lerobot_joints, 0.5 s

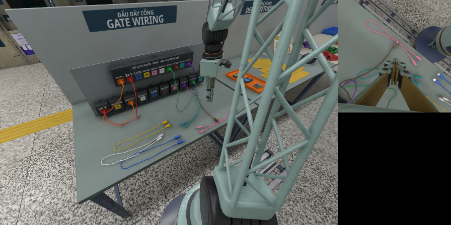R joints 32 17 125 -12 43 126, 457 -327 160, -14 -8 -99, -52 85 0, 0. Torso joints 18. Base. Head -29 44. Camera 52 170 630, 62 -35 -70, -48 -88 0
{"j1.pos": 32.1, "j2.pos": 17.0, "j3.pos": 124.5, "j4.pos": -12.4, "j5.pos": 43.4, "j6.pos": 125.7, "grip.pos": 0, "t1.pos": 17.7, "forward.pos": 0.0, "left.pos": 0.0, "turn_left.pos": 0.0, "pan.pos": -28.9, "tilt.pos": 44.5}

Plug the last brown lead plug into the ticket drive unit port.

{"j1.pos": 38.9, "j2.pos": 19.9, "j3.pos": 128.0, "j4.pos": -8.8, "j5.pos": 40.0, "j6.pos": 150.0, "grip.pos": 0, "t1.pos": 17.7, "forward.pos": 0.0, "left.pos": 0.0, "turn_left.pos": 0.0, "pan.pos": -29.0, "tilt.pos": 44.5}
